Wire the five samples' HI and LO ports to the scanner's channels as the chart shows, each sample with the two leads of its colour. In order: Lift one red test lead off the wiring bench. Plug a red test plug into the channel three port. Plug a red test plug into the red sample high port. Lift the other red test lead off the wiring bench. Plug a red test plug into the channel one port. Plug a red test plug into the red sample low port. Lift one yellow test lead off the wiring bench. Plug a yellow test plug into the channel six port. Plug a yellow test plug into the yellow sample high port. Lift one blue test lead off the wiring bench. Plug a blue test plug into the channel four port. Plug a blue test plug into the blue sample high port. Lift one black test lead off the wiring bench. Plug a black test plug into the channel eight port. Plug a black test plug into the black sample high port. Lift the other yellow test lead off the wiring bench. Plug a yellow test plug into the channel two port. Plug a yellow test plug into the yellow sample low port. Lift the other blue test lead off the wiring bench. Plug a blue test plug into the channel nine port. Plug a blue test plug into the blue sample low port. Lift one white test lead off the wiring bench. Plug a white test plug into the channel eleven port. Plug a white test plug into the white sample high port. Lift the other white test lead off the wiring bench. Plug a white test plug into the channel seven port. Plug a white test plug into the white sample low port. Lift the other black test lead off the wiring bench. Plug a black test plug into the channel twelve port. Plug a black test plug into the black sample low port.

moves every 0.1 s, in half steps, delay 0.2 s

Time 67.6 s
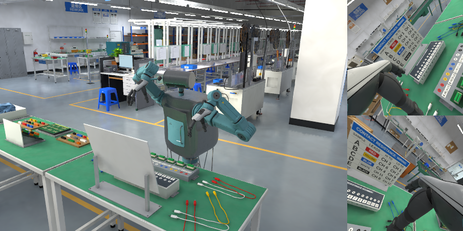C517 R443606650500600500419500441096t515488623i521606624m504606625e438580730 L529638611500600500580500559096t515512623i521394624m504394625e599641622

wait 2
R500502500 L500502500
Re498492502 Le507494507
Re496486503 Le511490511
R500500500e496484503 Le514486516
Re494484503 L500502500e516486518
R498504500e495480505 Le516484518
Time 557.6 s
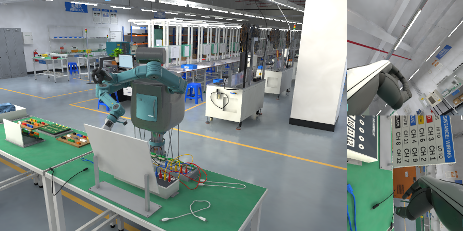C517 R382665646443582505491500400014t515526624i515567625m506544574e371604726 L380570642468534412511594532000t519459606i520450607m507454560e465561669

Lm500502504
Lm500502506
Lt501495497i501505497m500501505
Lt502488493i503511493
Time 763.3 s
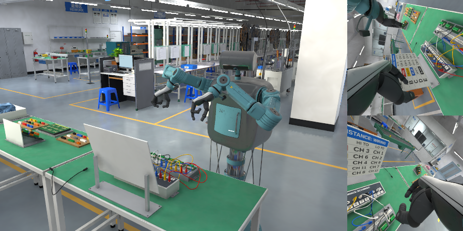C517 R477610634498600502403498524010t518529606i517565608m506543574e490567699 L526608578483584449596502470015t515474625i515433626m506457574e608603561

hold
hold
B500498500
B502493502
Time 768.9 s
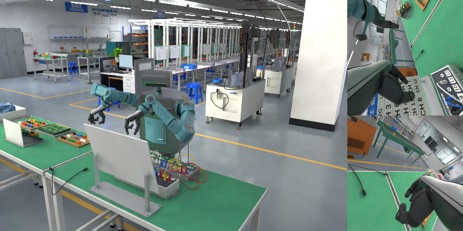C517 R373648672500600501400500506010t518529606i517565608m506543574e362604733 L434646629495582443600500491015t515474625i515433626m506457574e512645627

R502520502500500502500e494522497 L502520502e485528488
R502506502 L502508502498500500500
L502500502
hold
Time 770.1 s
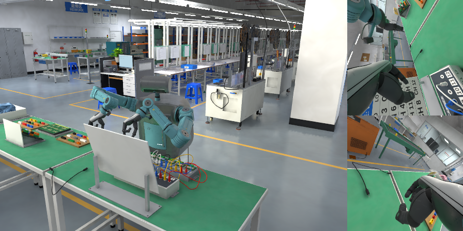C517 R370661668500600500400499502010t518529606i517565608m506543574e361610732 L428652628495582443600499491015t515474625i515433626m506457574e506653624

R466590448498494502500e502552466 L436488476
R468592450498494500500e504554466 L446492481
R468594450498494500500e506554470 L460494485
R471596456498492500500e508558469 L479498493
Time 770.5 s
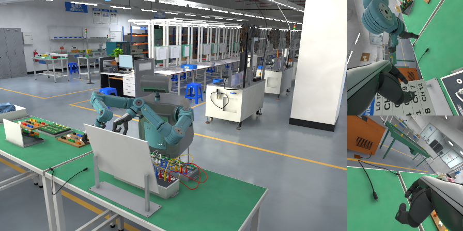C517 R363680657500600501400500498010t518529606i517565608m506543574e361618725 L415649623495582443600500491015t515474625i515433626m506457574e497650626

R476596463498492502500e509556473
R485580476 L500500500
R494560487
R499534494498498500500 L500500500500498500500
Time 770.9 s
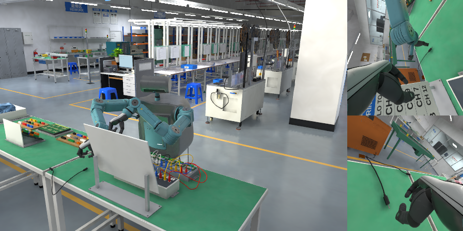C517 R358699648500600500400500493010t518529606i517565608m506543574e363630719 L411649621495582443600500491015t515474625i515433626m506457574e493648627

hold
hold
hold
hold
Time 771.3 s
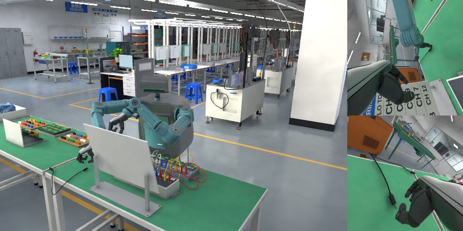C517 R357705647500600500400500492010t518529606i517565608m506543574e364635717 L411649621495582443600500492015t515474625i515433626m506457574e493648627

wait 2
R502520486500508500500
R503540474500514500500
R503544478
R501532492
R500522502
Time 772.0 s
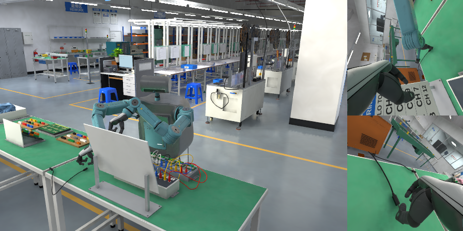C517 R358709645500600500400500497010t518529606i517565608m506543574e367638714 L411649621495582443600500492015t515474625i515433626m506457574e493648627

R500516502
R500510500
hold
hold
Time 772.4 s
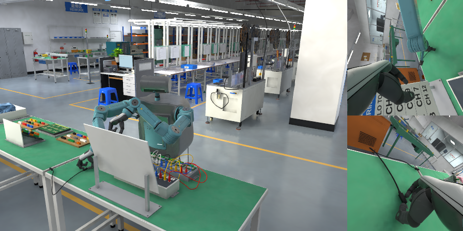C517 R358715644500600500400500498010t518529606i517565608m506543574e368642712 L411649621495582443600500492015t515474625i515433626m506457574e493648627

Rt500502500i500497500
Rt500505500i501495500
hold
Ri501495500
Ri500495500
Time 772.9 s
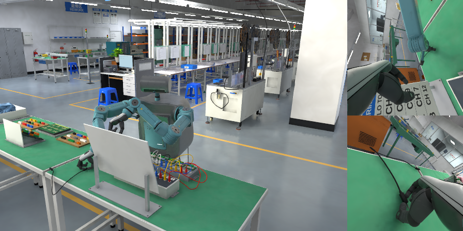C517 R358715644500600500400500498006t518532606i518562608m506543574e368642712 L411649621495582443600500492015t515474625i515433626m506457574e493648627

Rt500499500i500499500
Rt501504497i501494496m500500498
Rt502511493i503488492m500500497
Rt502517491i503484490m500500497
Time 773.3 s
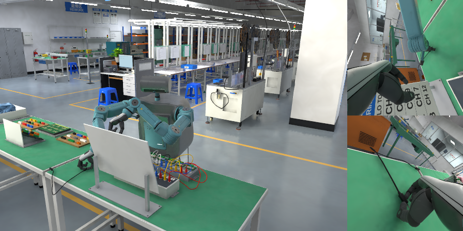C517 R358715644500600500400500498003t517533606i518559608m506543574e368642712 L411649621495582443600500492015t515474625i515433626m506457574e493648627

R500496500t502515492m500500497
R500490500t503516492i501485491m500500497
Rm500500497
R500496500m500500497
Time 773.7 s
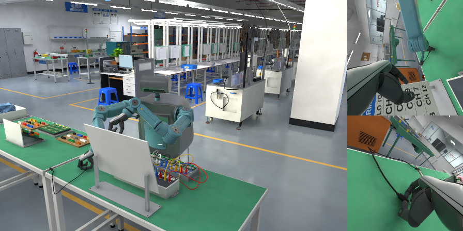C517 R358715644500600500400500498000t517536604i520556606m506543571e368642712 L411649621495582443600500492015t515474625i515433626m506457574e493648627

Rm500500497
hold
Rt503515492m500500497
hold
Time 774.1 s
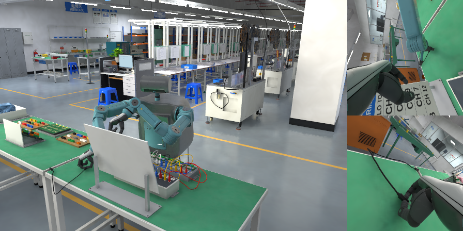C517 R358714644500600500400500498000t517537604i519557607m506543567e368641712 L411649621495582443600500492015t515474625i515433626m506457574e493648627

hold
R515496510500492500500m500501498e493486505
R530492522502484500500
R539488531502478500500
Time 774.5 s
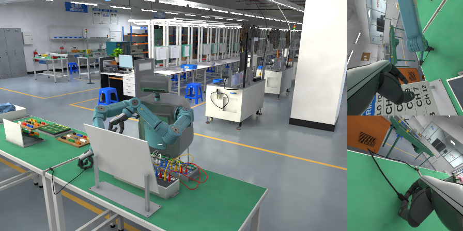C517 R358714644500600500400500497000t517537604i519557607m506544564e368641712 L411649621495582443600500492015t515474625i515433626m506457574e493648627

R544486534500474500500
R546484536500472500500
R548482538500470500500
R546480538502470500500e480472528
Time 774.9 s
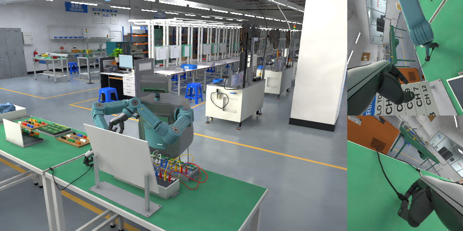C517 R366711650500600500402500480000t517537604i519557607m506545563e364637717 L411649621495582443600500492015t515474625i515433626m506457574e493648627

R544478538502470498500e482470528
R542476537502468498500e482472530
R542476539500466498500e482476532
R540474539500466500500e482476534
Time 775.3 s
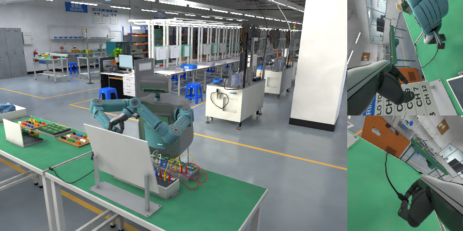C517 R375707657499600500408499462000t517537604i519557607m506545563e360631723 L411649621495582443600500492015t515474625i515433626m506457574e493648627

R540472539500468500500e486476531
R540470539502466500500
R538474539502468498500
R529478530500474498500
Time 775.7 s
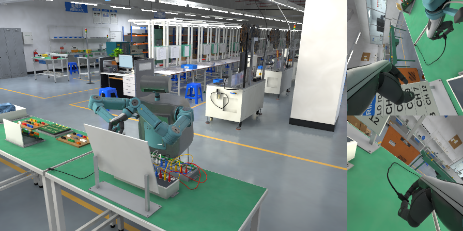C517 R385701667499600499421499438000t517537604i519557607m506545563e356626729 L411649621495582443600500492015t515474625i515433626m506457574e493648627

R522484521500480498500
R513490512
hold
R500500500502500500500
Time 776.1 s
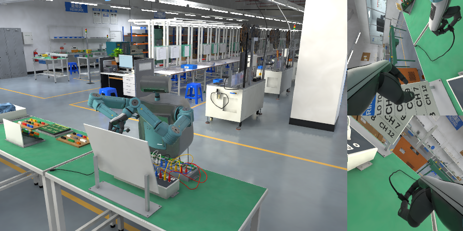C517 R390696672500600500434500425000t517537604i519557607m506544563e354623735 L411649621495582443600500492015t515474625i515433626m506457574e493648627

hold
hold
B499498502
B496489507
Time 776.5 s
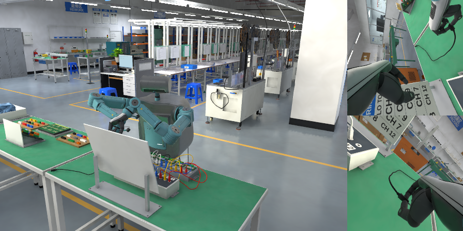C517 R390696673500600501434500425000t517537604i519557607m506545563e354623735 L411649621495582443600500492015t515474625i515433626m506457574e493648627

B492477515
B488465522
B485455528
B483447533
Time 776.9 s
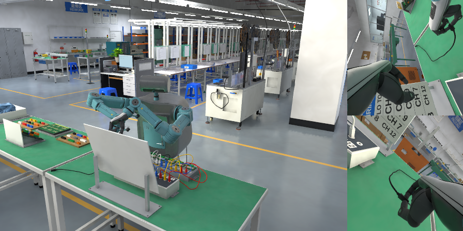C517 R389696675500600501436500423000t517537604i519557607m506545563e351623736 L411649624497582443600500495015t515474625i515433626m506457574e493648631

B482442537
B482440538
B482441537
B483445535
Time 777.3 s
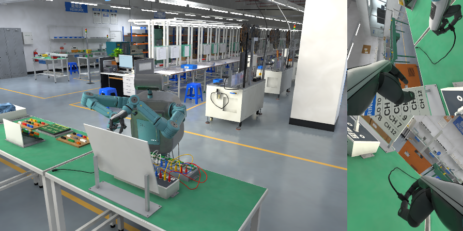C517 R382696686500600501445500417000t517537604i519557607m506544563e339623742 L410649637503582443600500505015t515474625i515433626m506457574e490648651

B485452532
B487460526
B490470519
B494482512
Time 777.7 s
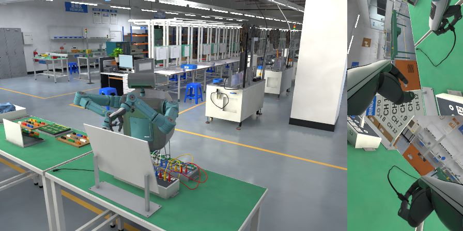C517 R374696695500600501454500411000t517537604i519557607m506545563e325623746 L407649650509582443599500516015t515474625i515433626m506457574e485648672

hold
hold
hold
hold
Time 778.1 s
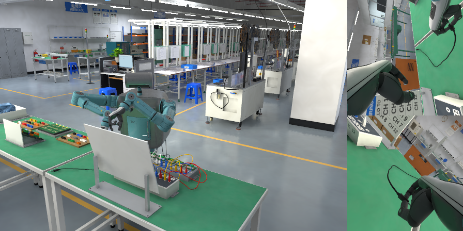C517 R372696697500600501456500410000t517537604i519557607m506545563e320623748 L406649653511582443598500519015t515474625i515433626m506457574e483648680

hold
hold
hold
R500496500e498506502 L500496500
R500486500e491518507 L500486502e498490504
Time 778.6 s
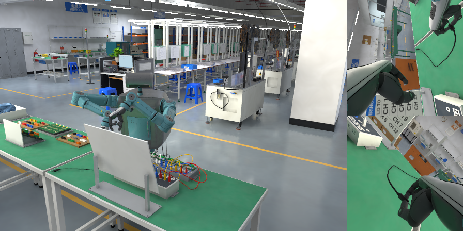C517 R372696697500600501456500410000t517537604i519557607m506545563e320623748 L406649653511582443598500518015t515474625i515433626m506457574e483648680

R500472500t504515493i504484490m500501500e488518513 L502472502e497480510
R500462502e492510515 L502462502e498468514
R502452502498500500500e496500518 L502450502e500456516
R502446502e498496518 L500444502498500500500e496450516
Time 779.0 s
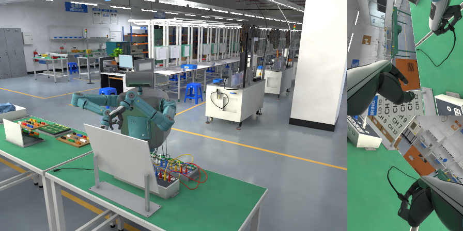C517 R372693697500600501456501410000t517537604i519557607m506545563e319625749 L406646653511582443598500518015t515474625i515433626m506457574e483646681

R500448500e500488516 L500446500e498450514
R498458500e503484512 L500458500e500458514
R500460500e505482513 L500462500e500462514
R500458500e505480513 L500458500e500458514
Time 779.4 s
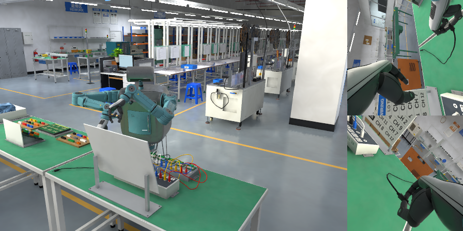C517 R372682697500600500456500410000t518536605i519556607m506545563e318624753 L406634653511581443598500518015t515474625i515433626m506457574e482636684

R500458500e505480513 L500456500e500456514
R500458500e507480511 L500458500e500456514
R500456500e507478511 L500458500e501456512
R500460500e507478511 L500462500e501460512
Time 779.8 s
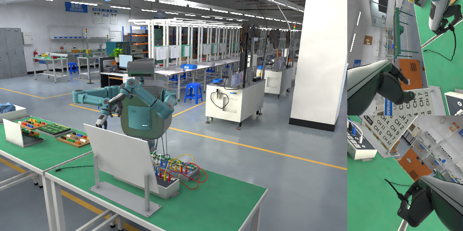C517 R372673697500600500456500410000t518536605i519556607m506545563e319620755 L406625653511581443598500518015t515474625i515433626m506457574e482627687

R500460500e507478511 L500460500e499458512
R500456498e507478509 L498456498e499456512
R500460500e507480509 L500458498e499458512
R500462500e507484509 L500460498e499460512
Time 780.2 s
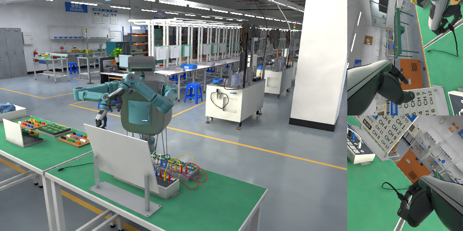C517 R372664697500600500456500410000t518536605i519556607m506545563e320615758 L406617653511581443598500518015t515474625i515433626m506457574e482618689

R500460500e509486509 L500460500e499460512
R500460498e511488509 L498462500502500500500e499460512
R500468500e511492509 L498470500e501464512
R500482500e511506507 L500482498e499480508
